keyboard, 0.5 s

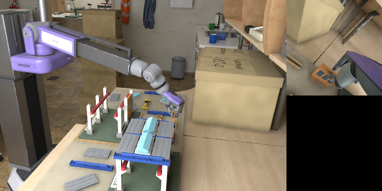R 158 529 1044, 0 100 0, 98 0 -18, 0, tips 15 39 121, 17 56 121, 7 32 70, -8 29 65, -17 31 57. Base. Camera 673, 1 38 92, 100 -2 0

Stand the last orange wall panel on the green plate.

> a9 r31 w1
